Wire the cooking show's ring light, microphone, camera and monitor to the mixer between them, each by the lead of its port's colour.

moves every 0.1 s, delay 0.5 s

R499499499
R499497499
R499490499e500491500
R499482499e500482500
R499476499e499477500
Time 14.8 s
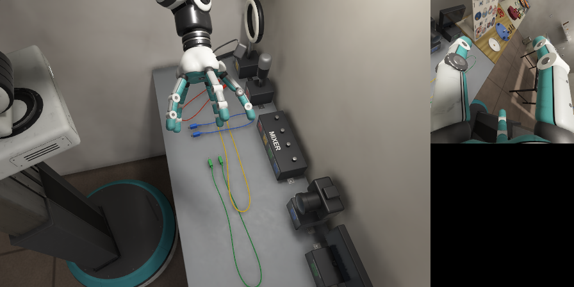C559 R495617338514550415401505486158t500410647i585472647m553573647r447573647l415472647e414519364

R499475499e498478499
R499476499e499479499
R499478498e500479500
R500479498e501479500
R500482499e502480501
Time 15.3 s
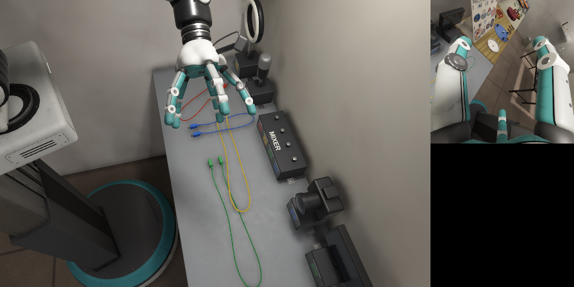C559 R495612338514550415401505486158t500410647i585472647m553573647r447573647l415472647e414516364

R499489499e504485502
hold
hold
hold
hold
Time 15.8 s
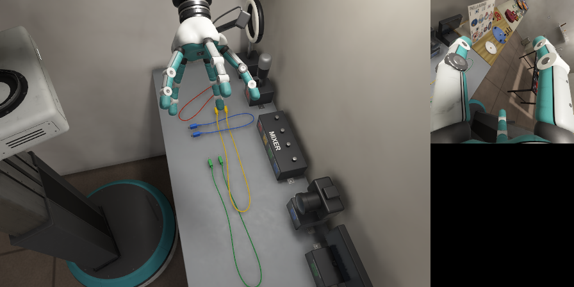C559 R495599338514550415401505486158t500410647i585472647m553573647r447573647l415472647e413504363

hold
Rt500506500i493502501m496494501r504494501l507502501
Rt500526506i475508506m485479506r515479506l525508506
Rt500530507i475508506m485479506r515479506l525508506
Rt500529504i475508504m485479504r515479504l525508504
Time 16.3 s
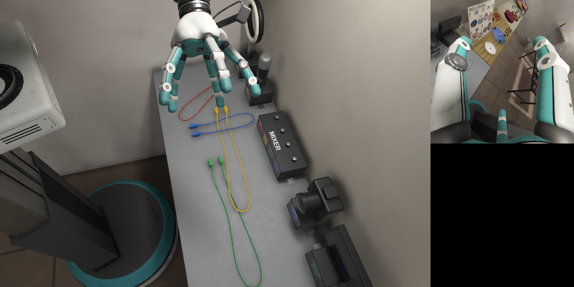C559 R495598338514550414401505486158t500410647i585472647m553573647r447573647l415472647e414500364

Rt500518500i480507501m486481501r516479501l522507501
Rt500511498i485505499m489485499r515479499l517506499
Rt500510497i489504498m491488498r515479497l514505498
Rt500513495i491503497m494492497r515480495l510503497
Ri492503497m495493497r514480493l508503497
